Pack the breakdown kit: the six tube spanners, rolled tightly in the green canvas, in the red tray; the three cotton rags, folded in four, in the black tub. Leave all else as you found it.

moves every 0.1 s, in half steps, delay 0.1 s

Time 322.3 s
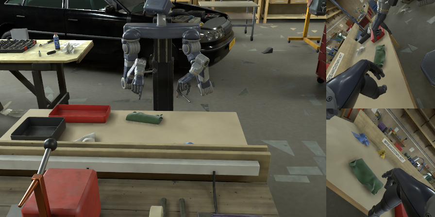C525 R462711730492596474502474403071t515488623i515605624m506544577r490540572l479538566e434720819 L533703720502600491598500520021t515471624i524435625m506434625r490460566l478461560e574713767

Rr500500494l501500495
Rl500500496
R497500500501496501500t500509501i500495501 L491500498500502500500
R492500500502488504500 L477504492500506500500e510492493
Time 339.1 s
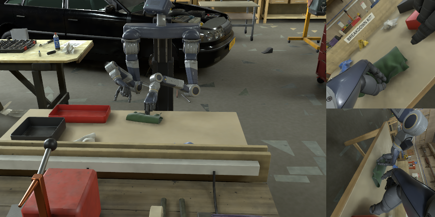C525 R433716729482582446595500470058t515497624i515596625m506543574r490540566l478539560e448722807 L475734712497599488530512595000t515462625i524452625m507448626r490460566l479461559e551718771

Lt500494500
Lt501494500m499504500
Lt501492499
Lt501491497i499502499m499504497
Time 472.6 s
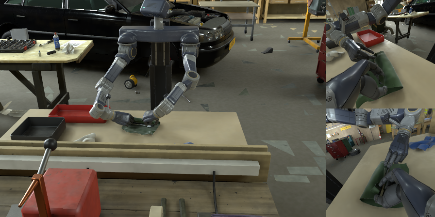C525 R447729682522566572595500470015t515525625i516568625m506544575r490540566l478539560e406691727 L483729671511588546595504470027t515475625i523432625m506432625r490460566l479461560e541673700

R493484493478500507500 L502484491487500505500
R493482490473500508500 L502484489485500505500
R492482488473500508500 L502486486485498505500
R492486488472500510500 L501488484485498505500
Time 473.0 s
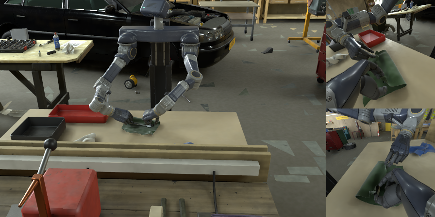C525 R445726679518579558595500470015t515525625i516568625m506544575r490540566l478540560e402691730 L483726667508593536596504471027t515475625i523432625m506432625r490460566l479461560e546672700

R495488487472500510500e482496513 L499488486483500506500e517490496
R497488489471500508500e481496512 L499490486483500506500
R497488489471500508500 L499490486483498506500
R497490489473500508500 L501490484483498506500
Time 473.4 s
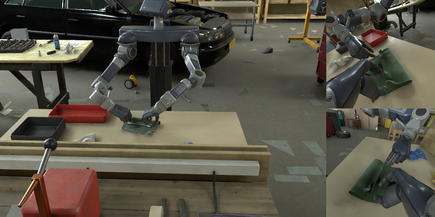C525 R443724675513591540595500470015t515525625i516568625m506544575r490540566l478540560e398691734 L482724663503597525596504471027t515475625i523432625m506432625r490460566l479461560e551671700

R495490487473500508500 L501490484485500508500
R495490487472500510500 L501492484485500505500
R495490487472500510500 L499492486485498505500
R495492487472500507500 L499490486483498506500
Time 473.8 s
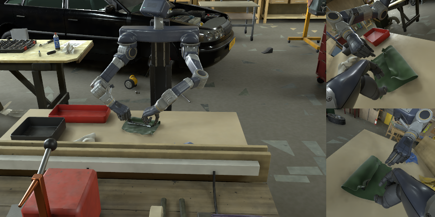C525 R442723671506598520595500470015t515525625i516568625m506544575r490540566l478540560e396692737 L481723659499599513596505471027t515475625i523432625m506432625r490460566l479461560e555671700

R497492489473500508500 L499492486485500505500
R498492490476500508500 L500492489487500505500
R498494493482500505500 L500494492490500505500
R498496496489500503500 L503496494492500503500
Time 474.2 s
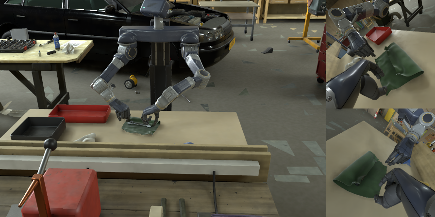C525 R440721668501600503595500470015t515525625i516568625m506544575r490540566l478539560e395695741 L481721655495600504595506471027t515475625i523432625m506432625r490460566l479461560e557671701

L501498499
R501498501497500500500
hold
hold
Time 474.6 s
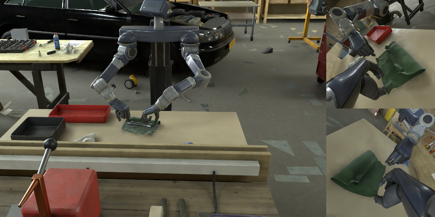C525 R440721667501600500595499470015t515525625i516568625m506544575r490540566l478540560e395695741 L481721655495600501595505470027t515475625i523432625m506432625r490460566l479461560e558671701

hold
hold
hold
hold
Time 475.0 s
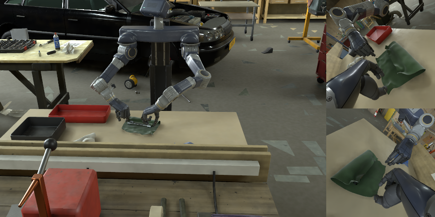C525 R440721667501600500595499470015t515525625i516568625m506544575r490540566l478540560e395695741 L481721655495600502595506470027t515475625i523432625m506432625r490460566l479461560e558671701

hold
hold
hold
hold
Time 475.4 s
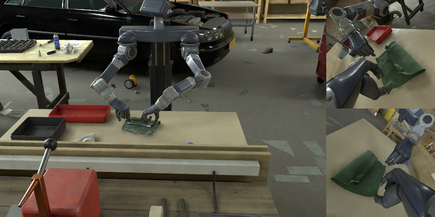C525 R440721667501600500595499470015t515525625i516568625m506544575r490540566l478540560e395695741 L481721655495600502595505470027t515475625i523432625m506432625r490460566l479461560e558671701

hold
hold
hold
hold
